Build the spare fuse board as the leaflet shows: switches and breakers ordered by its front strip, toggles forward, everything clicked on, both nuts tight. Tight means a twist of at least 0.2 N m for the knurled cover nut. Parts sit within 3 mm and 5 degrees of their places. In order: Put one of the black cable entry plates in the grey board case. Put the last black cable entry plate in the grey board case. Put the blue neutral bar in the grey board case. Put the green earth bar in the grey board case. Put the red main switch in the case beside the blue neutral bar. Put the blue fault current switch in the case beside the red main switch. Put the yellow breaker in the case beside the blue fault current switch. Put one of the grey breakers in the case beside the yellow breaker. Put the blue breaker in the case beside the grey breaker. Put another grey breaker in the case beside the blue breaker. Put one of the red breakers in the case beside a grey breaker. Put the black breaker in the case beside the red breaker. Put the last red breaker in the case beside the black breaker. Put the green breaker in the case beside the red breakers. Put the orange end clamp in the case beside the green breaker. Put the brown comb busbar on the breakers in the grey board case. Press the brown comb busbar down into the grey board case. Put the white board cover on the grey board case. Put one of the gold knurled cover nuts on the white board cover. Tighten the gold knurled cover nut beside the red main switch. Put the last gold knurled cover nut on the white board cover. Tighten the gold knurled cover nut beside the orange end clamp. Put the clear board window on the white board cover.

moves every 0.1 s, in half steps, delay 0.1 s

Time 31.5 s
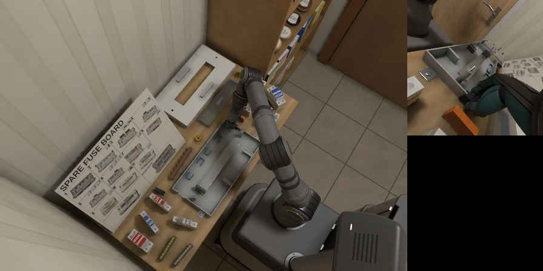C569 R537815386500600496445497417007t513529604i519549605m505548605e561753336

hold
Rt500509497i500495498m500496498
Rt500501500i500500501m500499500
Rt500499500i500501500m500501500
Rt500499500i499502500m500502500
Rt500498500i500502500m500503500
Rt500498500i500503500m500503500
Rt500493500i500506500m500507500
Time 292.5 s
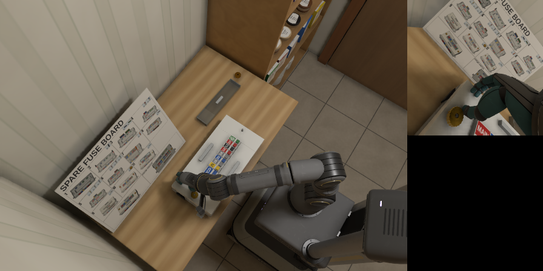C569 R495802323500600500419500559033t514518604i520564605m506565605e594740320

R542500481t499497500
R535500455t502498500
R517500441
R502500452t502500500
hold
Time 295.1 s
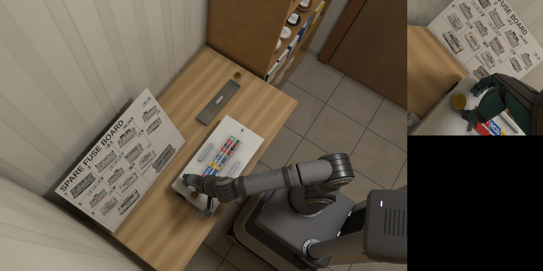C569 R501802320500600500419500558038t511514604i520564605m506565605e599739320

R498500472
hold
hold
hold
hold
R500500503500474500500t500503500i500498500m500498500
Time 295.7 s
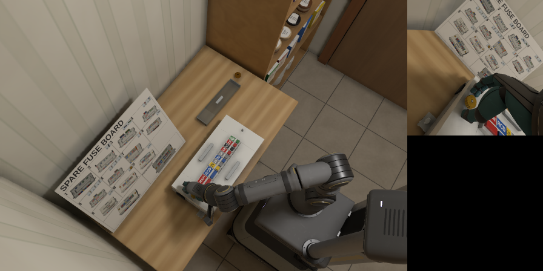C569 R500802315500600500419500558038t513514604i520564605m506565605e598739319

R500500503500448500500t501514498i500493499m499493498
R501500501500426500500t500505500i500498500m500497500
R501500501500418500500t501515497i499492499m500492498
R499498501499416501500t499494501i500502501m500502501
R497498503499414501500t499493501
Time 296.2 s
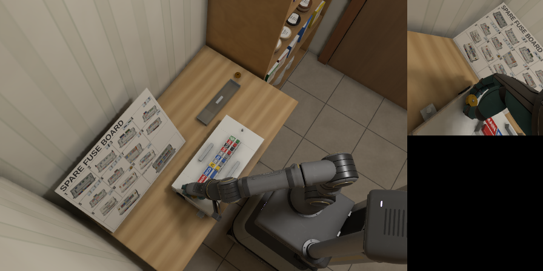C569 R501802314501600500403501524022t513523604i519558605m506558604e603739319

R497498503499414501500t499490501i501505501
R499500501499418501500t500496500i501504500
R499500501500440503500
R499498501499464501500t500501500
Rt500501500i500499500
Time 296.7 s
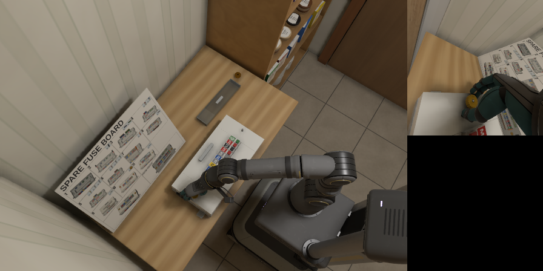C569 R501802314501600500403501476034t513515605i520563606m505561605e602739321

hold
hold
hold
Rt500503500i500496500m500497500
Rt500505500i500494500m500495500
Rt500505500m500495500
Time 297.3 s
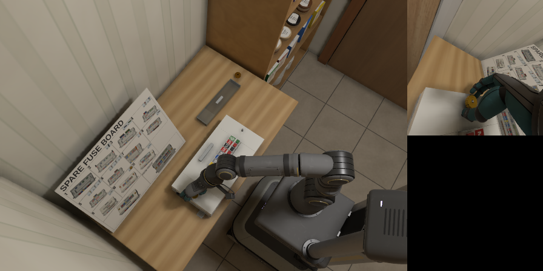C569 R500802314500600500405500469032t513516605i520561606m505561605e601739321

Rt500505500i500494500m500495500
Rt500505500i500494500m500495500
Rt500500499i500494500m500495500
Rt500499500i500494500m500495500
Rt500508498i499496498m500497498
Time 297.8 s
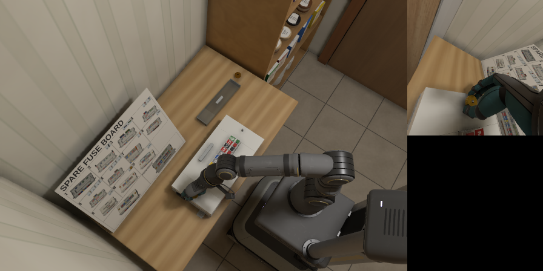C569 R500802314500600500405500469020t513521605i521553606m505554606e601739321

Rt502522494i498491497m500492496
Rt503533487i497486494m499487493
R500500503500502500500t504533485i497485493m499485492
R500500503500516500500t503533485i497483493m499484492
R500500503500532500500
R500500503500544500500m500484493
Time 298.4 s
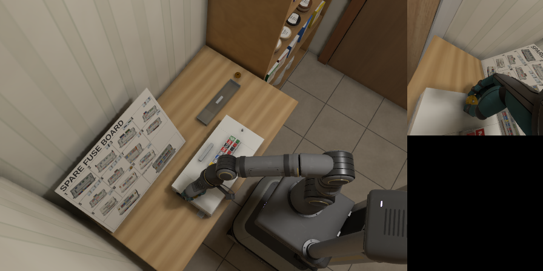C569 R501802314501600500404501471015t514524604i520551605m504553605e601739321

R500500503500550500500
R500500503501552501500
R498500504501554501500
R498500504501554501500
R498500504499554501500
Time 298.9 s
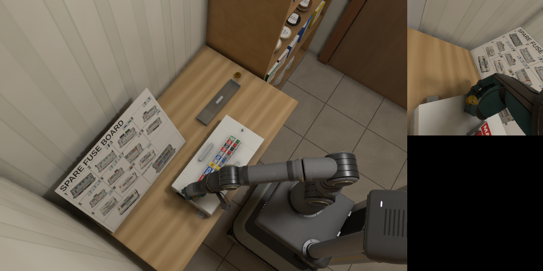C569 R501802314501600500400501502015t512524604i522550605m504554605e603739320

R498500504499554501500
R500500506499554501500
R500500506500554500500
R500500506500554500500
R500500506500554500500
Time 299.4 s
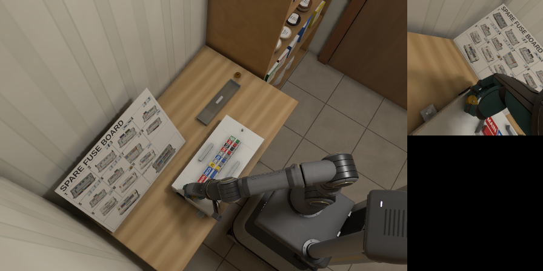C569 R500802314500600500407500538015t512524604i522550605m504554605e602739319

R501500504500554500500
R501500504500554500500
R501500504500554500500
R501500504500552500500
R501500504500552500500
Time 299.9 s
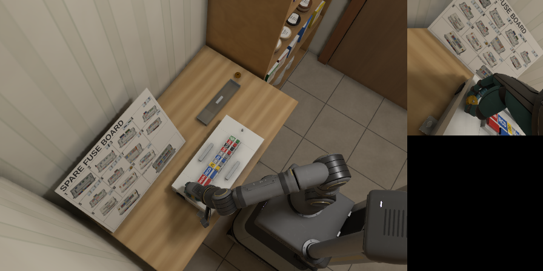C569 R500802314500600500427500568015t511524604i522550605m504554605e596740319

R501500504500554500500
R503500506500554500500t508532485m500482491
R503500506499554499500
R503500506499554499500
R504500504499554499500
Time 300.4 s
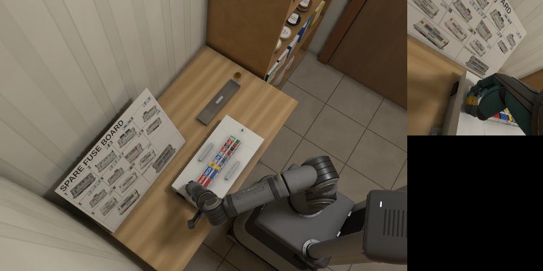C569 R500802314499600500455500589015t510524604i522549605m504554606e588742318

R501500504500554500500
R501500504500554500500
R501500504500552500500t512532485i495485493
R504500504499540499500
hold
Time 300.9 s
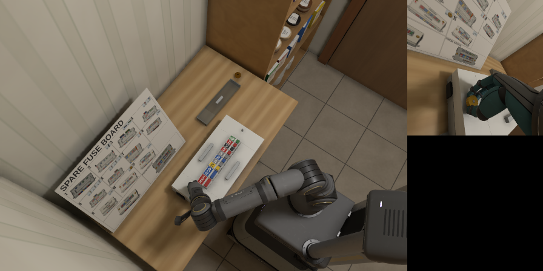C569 R500802315499600500488500599013t507525604i522548605m503553605e580746316

Rt515532485i494485493
hold
hold
Rt516532484
Rt513525490i496487494m501487494
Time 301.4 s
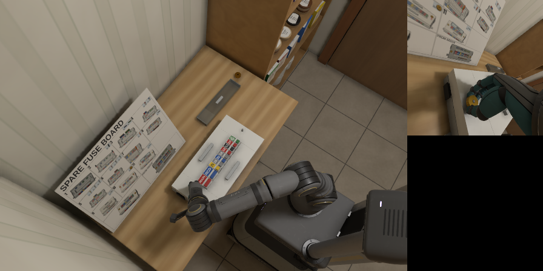C569 R500802315499600500498500600014t507525604i522549605m503553605e577747315

Rt504509498i498496498m501495498
R503500503t499500500i500501500m500501500
Rt498499500
Rt499499500i500502500m499502500
Rt500499500i500502500m499502500
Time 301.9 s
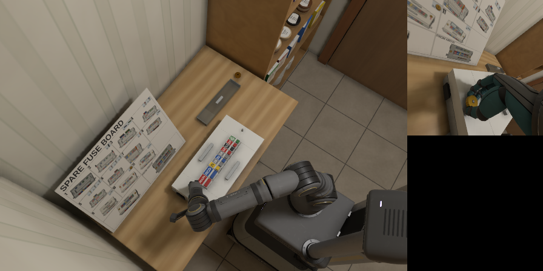C569 R500802315499600500499500600018t507522604i523551605m503555605e577748315

Rt501496500i500507500m500506500
Rt504492500i500512500m501509500
Rt506492500i497513500m501510500
Rt506494500i497507500m502508500
Rt503499500i498501500m502506500
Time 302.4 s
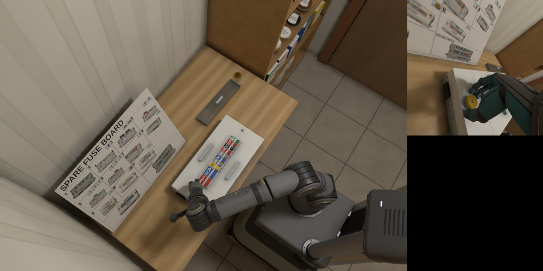C569 R500802315500600500499500600034t510516604i522561605m504562605e577748315

Rt501502500m502504500
Ri500498500m502502500
hold
Rm501499500
hold
Rm500498500
hold
Rm499497500
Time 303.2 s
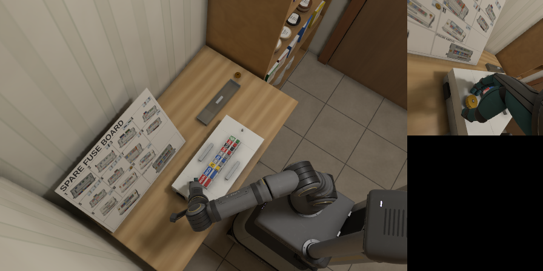C569 R500802315500600500499500600036t513516604i520562605m507566605e577748315

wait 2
Rm499498501
R500500503500496500500
R500500503500474500500
R501500501500450500500
R501500501500430500500
R500500500500420500500m500502500
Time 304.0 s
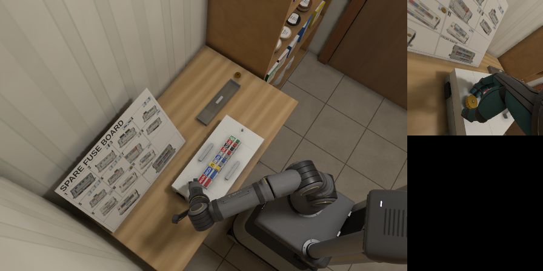C569 R500802315500600500484500599034t513516604i520562605m505562605e582745316

R500500500500416500500
R501500501500414500500
R501500501500414500500m500502500
R501500501500414500500t500503500i500499500m500499500
R500500500499416501500t500509498i499496499m500495499
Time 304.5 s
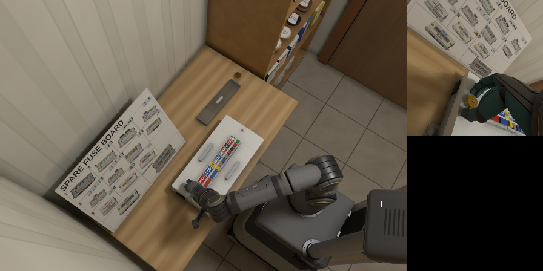C569 R500802315500600500437500578034t513516604i520562605m505564605e593741318

R501500501499416501500t501515497i499493499m500492498
R501500501499416501500t501514497i499493499m500492498
R500498503500420500500t499494501i501503501m501502501
R498498504501440501500t499490502i501506502m501505502
Rt498488502i501508502m501506502
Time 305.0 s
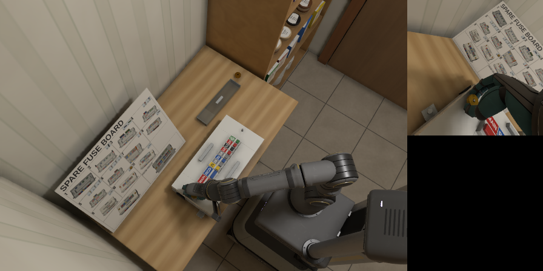C569 R501803314501600500405501532020t515524603i519557604m505558604e602739319

Rt499494501i501506501m500503501
Rt500499500m500501500
Rt500502500m500499500
Ri500502499
Rt500505500i500496500m500497500
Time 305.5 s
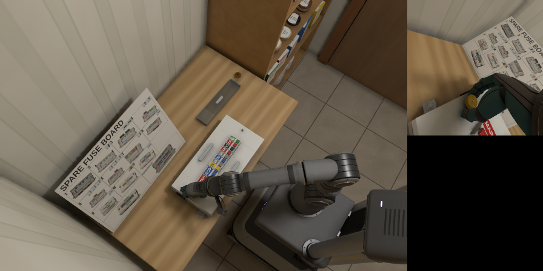C569 R500802314500600500401500517036t513515605i521564606m506562606e603739319

R499500501t500507500i499493500m500494500
Ri500494500
Rt500507500i500493500m500494500
Rt500506499i500493499m500494499
Rt500504500i500493500m500494500
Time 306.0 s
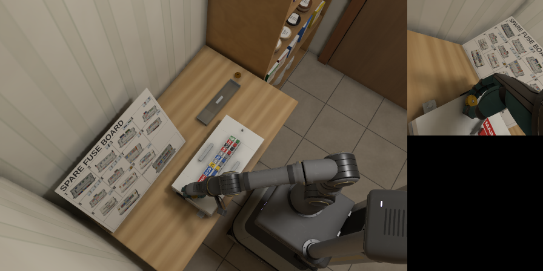C569 R500802314500600500401500517023t513521605i520557606m506556606e603739319

Rt500501499i500493499m500499499
R500500503t500503499i500499500m500498499
Rt501516495i499495498m499493497
Rt503527490i498490496m499488495
R500500503500502500500i498489496
R500500503500514500500t502524491
R500500503499528499500t501525491i498489496m499488495
